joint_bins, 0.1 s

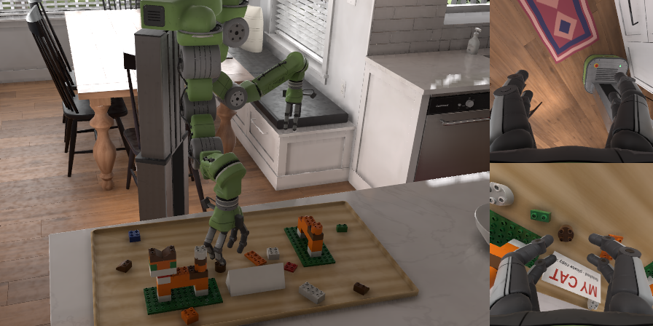R joints 65 -10 55 69 118 151 -8, 258 -567 68, 1 0 -100, 48 87 0, 53, tips 18 -35 146, 18 34 146, -18 34 146, -18 -34 146. L joints 40 -38 70 83 64 -152 114, 316 396 73, 0 0 -100, 0 -100 0, 126, tips 18 74 147, 18 -74 147, -18 -74 147, -18 74 147. Torso joints 816. Base. Camera 530 -1779 982, -17 87 -46, 98 20 3

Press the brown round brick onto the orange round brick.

128 129 126 129 130 126 129 107 128 128 128 128 128 128 128 128 128 128 128 128 128 128 128 128 128 128 128 255 128 128 128 128 128 128 128 128 128 128 128 128 128 128 128 128
